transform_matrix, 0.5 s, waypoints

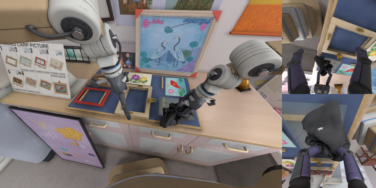R 334 -238 41, 12 32 -94, -94 33 -1, 0, tips 0 -14 143, 0 2 143. L 371 1 133, 0 -17 -99, 100 1 0, 126, tips 0 80 143, 0 -79 144. Base. Head -10 47. Camera 113 -15 445, 67 -11 -73, -17 -99 0
right matrix: -0.307 -0.944 0.121 0.334 -0.890 0.329 0.316 -0.238 -0.338 -0.011 -0.941 0.041; gripper: 0.000; thumb: 0.000 -0.014 0.143; index: 0.000 0.002 0.143
left matrix: -0.008 1.000 0.002 0.371 0.985 0.008 -0.172 0.001 -0.172 0.000 -0.985 0.133; gripper: 0.126; thumb: 0.000 0.080 0.143; index: 0.000 -0.079 0.144
base: 0.000 0.000 0.000
head: -0.170 0.820

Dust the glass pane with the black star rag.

right matrix: -0.308 -0.945 0.114 0.401 -0.888 0.328 0.322 -0.195 -0.342 -0.002 -0.940 0.039; thumb: 0.000 0.010 0.130; index: 0.000 -0.030 0.119
left matrix: -0.008 1.000 0.002 0.371 0.985 0.008 -0.173 0.001 -0.173 0.001 -0.985 0.133
